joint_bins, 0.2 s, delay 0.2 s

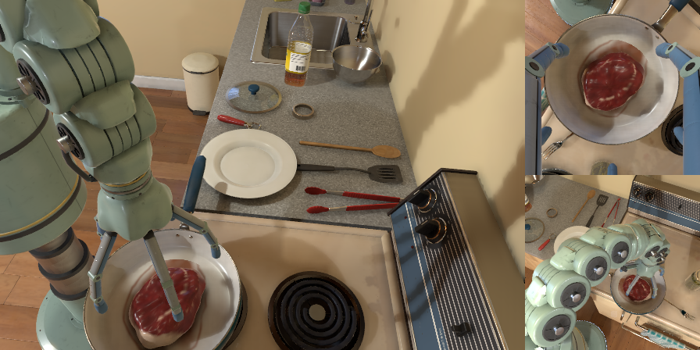R joints -42 14 -21 18 35 21 -18, 240 448 187, 0 0 -100, 31 95 0, 179, tips 0 -95 192, 91 -30 192, 57 78 191, -56 77 192, -91 -30 191. Torso joints 325. Camera 513 622 710, -68 -3 -73, -9 99 4

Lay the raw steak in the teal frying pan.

done
